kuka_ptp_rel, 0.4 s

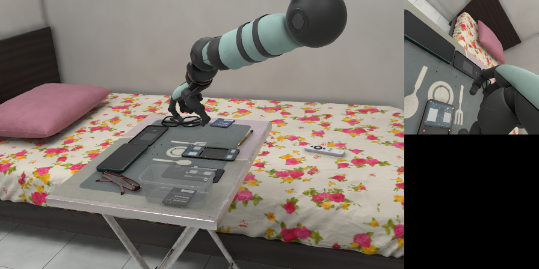R joints -69 -31 109 12 -38 -24, 140 225 91, 29 -8 -95, 24 97 -1, 37, tips 15 11 115, 24 81 116, 5 44 74, -11 40 66, -27 38 59. Torso joints 278. Base. Camera -832 -378 521, 80 47 -38, 49 -87 -6

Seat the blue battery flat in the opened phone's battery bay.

PTP_REL {A1 21.43, A2 3.22, A3 -2.43, A4 -20.16, A5 -1.45, A6 -3.32}
GRIP(36.9)
